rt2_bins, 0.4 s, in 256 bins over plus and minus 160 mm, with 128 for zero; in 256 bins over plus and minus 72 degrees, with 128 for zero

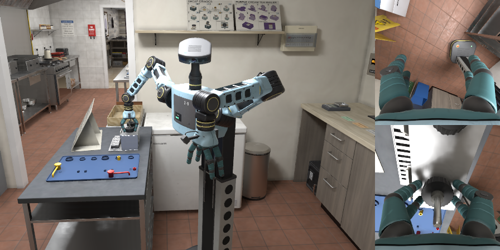R 136 -644 136, 0 0 -100, -94 34 0, 55, tips 18 -36 131, 19 36 131, -19 35 131, -19 -36 131. L 345 478 367, 0 0 -100, 0 -100 0, 112, tips 19 66 131, 19 -66 131, -19 -66 131, -19 66 131. Base. Camera 916 1228 820, -53 -79 -31, -83 55 1

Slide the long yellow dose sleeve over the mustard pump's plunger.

0 128 128 172 128 128 128 187 128 138 128 128 117 128 128 118 128 128 139 128 128 128 128 128 128 128 0 128 128 128 128 128 128 128 128 128 128 128 128 128 128 128
